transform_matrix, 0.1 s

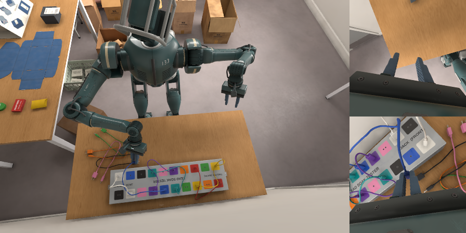R 541 -137 118, 56 -15 -82, -41 -91 -12, 11. L 315 398 256, 34 12 -93, -52 -80 -30, 42. Base. Camera 711 19 1045, -40 8 -91, 10 99 4
right matrix: 0.725 -0.408 0.556 0.541 -0.398 -0.906 -0.145 -0.137 0.562 -0.116 -0.819 0.118; gripper: 0.011
left matrix: 0.779 -0.524 0.344 0.315 -0.590 -0.798 0.122 0.398 0.211 -0.298 -0.931 0.256; gripper: 0.042
base: 0.000 0.000 0.000

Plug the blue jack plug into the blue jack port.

right matrix: 0.659 -0.373 0.653 0.551 -0.310 -0.926 -0.216 -0.158 0.685 -0.060 -0.726 0.116; gripper: 0.000
left matrix: 0.779 -0.524 0.344 0.315 -0.590 -0.798 0.122 0.397 0.210 -0.298 -0.931 0.256
